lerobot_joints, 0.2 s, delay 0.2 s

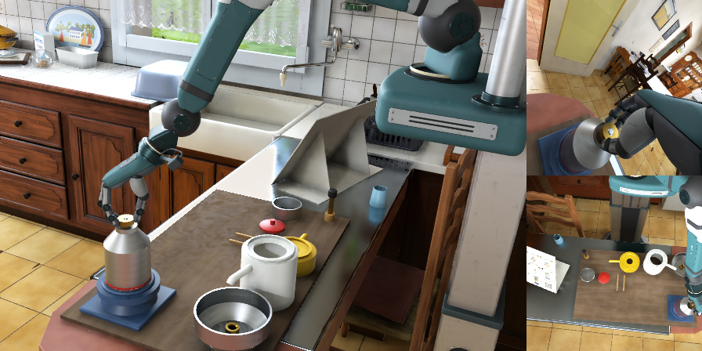R joints -33 66 88 -11 3, 581 354 219, -1 2 -100, 86 51 0, 24, tips 11 23 124, 25 61 125, 4 63 126. Torso joints 980. Camera -49 1162 750, 35 -85 -39, -91 -40 6
{"j1.pos": -32.6, "j2.pos": 65.9, "j3.pos": 88.0, "j4.pos": -10.9, "j5.pos": 2.7, "grip.pos": 25, "thumb_x.pos": 10.7, "thumb_y.pos": 23.2, "thumb_z.pos": 123.9, "index_x.pos": 24.7, "index_y.pos": 61.3, "index_z.pos": 125.2, "middle_x.pos": 3.5, "middle_y.pos": 62.7, "middle_z.pos": 125.6, "t1.pos": 980.2}

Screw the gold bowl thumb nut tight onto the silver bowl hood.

{"j1.pos": -32.5, "j2.pos": 65.9, "j3.pos": 88.0, "j4.pos": -10.8, "j5.pos": 3.0, "grip.pos": 38, "thumb_x.pos": 11.6, "thumb_y.pos": 15.1, "thumb_z.pos": 124.1, "index_x.pos": 24.7, "index_y.pos": 71.8, "index_z.pos": 125.5, "middle_x.pos": 2.9, "middle_y.pos": 73.0, "middle_z.pos": 125.8, "t1.pos": 980.2}
